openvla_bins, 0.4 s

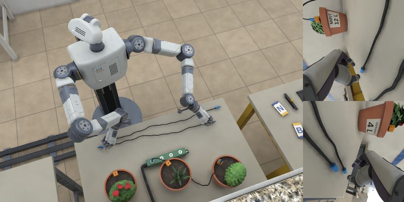R -298 268 1571, -74 47 48, 22 85 -48, 17, tips 15 25 124, 15 69 125, 7 44 74, -10 40 65, -22 39 59. L 380 125 1640, 75 17 64, -22 -85 48, 18, tips 15 -24 125, 15 -69 125, 7 -44 74, -10 -40 66, -21 -39 60. Base. Camera 1540, -1 -49 -87

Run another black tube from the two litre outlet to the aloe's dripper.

123 138 143 128 128 128 34 128 127 128 129 129 128 127 128 128 128 128 128 128 128 128 134 136 144 128 128 128 32 128 127 128 128 129 128 128 128 128 128 128 128 128 128 129 128 128 128
